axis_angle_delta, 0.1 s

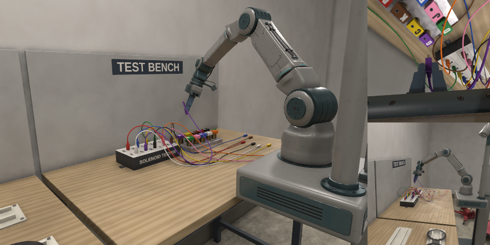R 667 -93 200, 23 31 -92, -82 57 -1, 11. Base. Camera -201 786 377, 70 -69 -20, -70 -71 -1

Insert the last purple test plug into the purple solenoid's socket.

position: 2.0 0.7 -3.9; rotation: 0.84 -0.53 -0.06 8.3; gripper: 0.0
